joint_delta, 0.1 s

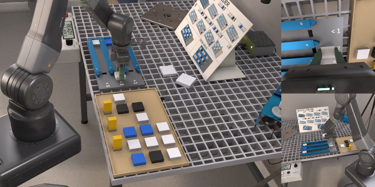R joints -16 37 103 0 39 43, 473 51 901, 0 -1 -100, -44 -90 0, 39. Torso joints 482. Camera -273 -863 1771, 53 56 -63, 76 -65 6

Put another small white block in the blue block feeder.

R498503497502498500490
